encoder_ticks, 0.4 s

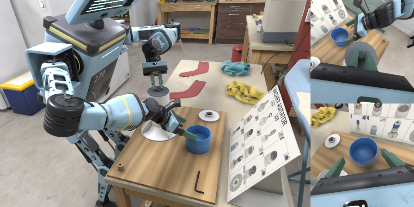R joints 114 53 -111 115 -151 32 65, 575 -167 881, 66 43 -61, 54 -84 0, 110. L joints 118 28 -91 128 -124 53 48, 416 -68 1007, 34 -67 -66, -90 -43 -2, 20. Torso joints 408. Camera 698 -890 1443, -29 81 -51, 95 31 -5
3348,2650,783,3352,330,2413,2791,110,3391,2361,1016,3504,637,2646,2595,20,408

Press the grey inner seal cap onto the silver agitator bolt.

3349,2651,783,3352,330,2413,2791,110,3398,2358,1019,3500,656,2652,2590,9,408
